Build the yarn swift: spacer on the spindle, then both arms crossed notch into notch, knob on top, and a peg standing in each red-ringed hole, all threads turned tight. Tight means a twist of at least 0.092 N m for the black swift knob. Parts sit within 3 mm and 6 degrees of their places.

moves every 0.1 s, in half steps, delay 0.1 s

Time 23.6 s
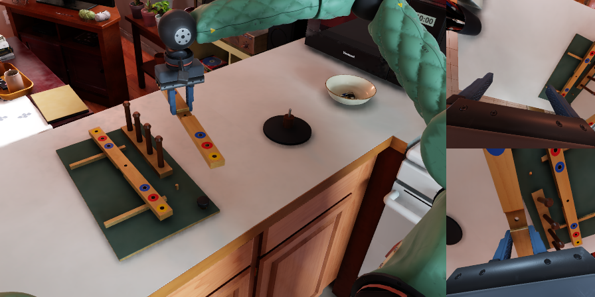C538 R484644474499600500408500461033e606579508 L373605397500600500573500569110e432579288

R600496553500512498500e584514528
R598498553500512498500e586516526
R600498555500512500500e592518523
R598498553500512500500e592520519
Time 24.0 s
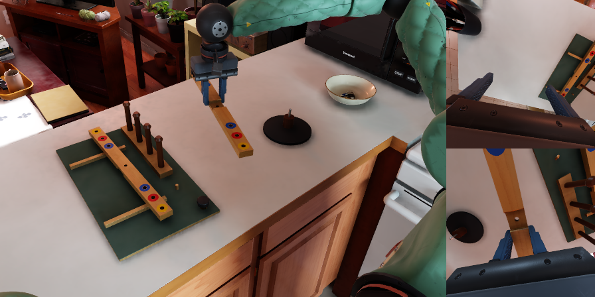C538 R506645487500600500405500470033e628581514 L373605397500600500573500569110e432579288

R600498553500512500500e589522516
R600500555500514498500e591524513
R600502555498514498500e591528509
R600506553498512500500e589530506
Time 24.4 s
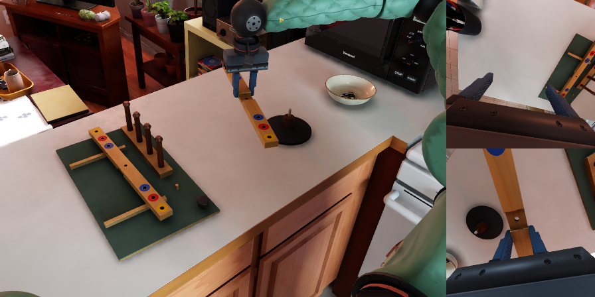C538 R527645498500600500402500479033e650585516 L373605397500600500573500569110e432579288

R600510555500512500500e590534503
R598514553500512500500e584534500
R592520551500512500500
R581528544500510498500
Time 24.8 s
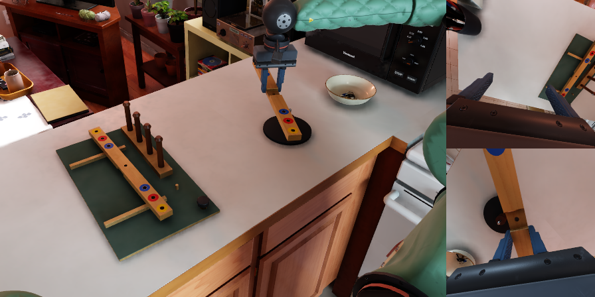C538 R544649507499600500401499487033e671592515 L373605397500600500573500569110e432580288

R569534537500508498500
R546534525
R529530514500504500500
R514520505
